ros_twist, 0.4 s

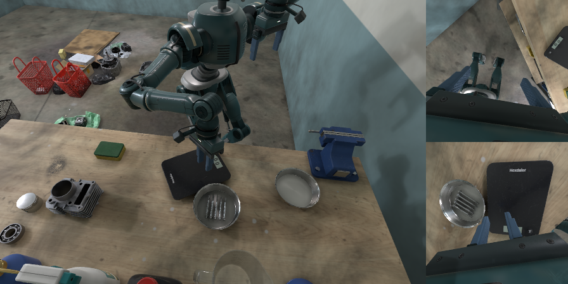R 492 -441 106, 13 -15 -98, -99 -1 -13, 34. L 347 -63 306, 0 0 -100, 0 -100 0, 110. Camera 777 -659 664, -47 41 -78, 62 78 4

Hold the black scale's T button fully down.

right_twist: {linear: {x: 0.148, y: 0.187, z: 0.018}, angular: {x: 0.22, y: -0.20, z: 0.41}}
right_gripper: {position: 0.034}
left_twist: {linear: {x: 0.000, y: 0.000, z: 0.000}, angular: {x: 0.00, y: 0.00, z: 0.00}}
left_gripper: {position: 0.110}
